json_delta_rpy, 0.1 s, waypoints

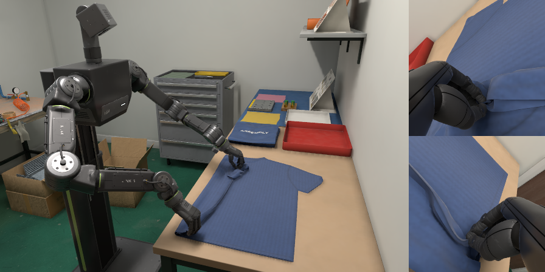R 543 -256 823, 1 0 -100, 100 0 1, 0, tips 14 43 101, 19 48 106, 3 45 105, -11 40 102, -23 41 92. L 595 225 821, 9 3 -100, -96 -27 -10, 0, tips 14 -37 102, 18 -49 105, 4 -47 104, -10 -45 102, -23 -47 92. Base. Camera 855 -1033 1496, -29 88 -37, 95 31 -2

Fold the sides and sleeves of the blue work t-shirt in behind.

{"right": {"position": {"x": 0.2, "y": 0.7, "z": 0.1}, "thumb": {"thumb_x": 3.6, "thumb_y": 22.6, "thumb_z": -14.2}, "index": {"index_x": -2.1, "index_y": -21.2, "index_z": -10.2}, "middle": {"middle_x": 1.6, "middle_y": -7.9, "middle_z": -4.0}, "ring": {"ring_x": 0.0, "ring_y": -0.1, "ring_z": 0.0}, "little": {"little_x": 0.1, "little_y": 0.0, "little_z": 0.0}}, "left": {"position": {"x": -0.1, "y": -0.1, "z": -0.3}, "rotation": {"roll": -0.1, "pitch": 0.1, "yaw": -0.1}, "thumb": {"thumb_x": 0.8, "thumb_y": -10.0, "thumb_z": -4.3}, "index": {"index_x": -0.6, "index_y": 8.9, "index_z": -3.1}, "middle": {"middle_x": 0.2, "middle_y": 2.7, "middle_z": -1.1}, "ring": {"ring_x": 0.0, "ring_y": 0.3, "ring_z": 0.0}, "little": {"little_x": 0.2, "little_y": 0.1, "little_z": 0.0}}, "base": {"forward": 0.2, "left": -0.1, "turn_left": 0.0}}
